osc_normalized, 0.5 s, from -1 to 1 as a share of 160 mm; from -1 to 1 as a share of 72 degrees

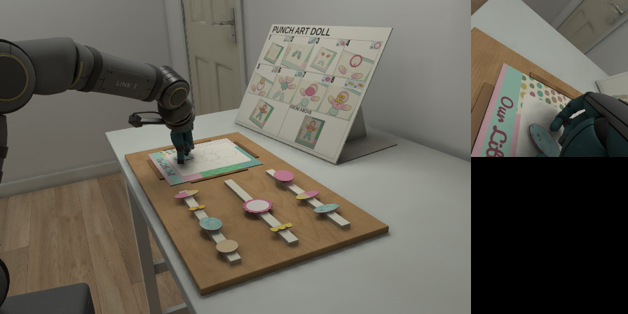R 391 381 792, 0 0 -100, 32 95 0, 18, tips 14 18 90, 14 61 91, 5 36 60. Camera 334 -497 1129, 18 91 -36, 97 -22 -7

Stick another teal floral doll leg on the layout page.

[-0.037, -0.093, 0.059, -0.046, 0.019, 0.000, 0.54, 0.000, 0.000, 0.000, -0.005, -0.007, -0.002, 0.000, -0.001, 0.008]
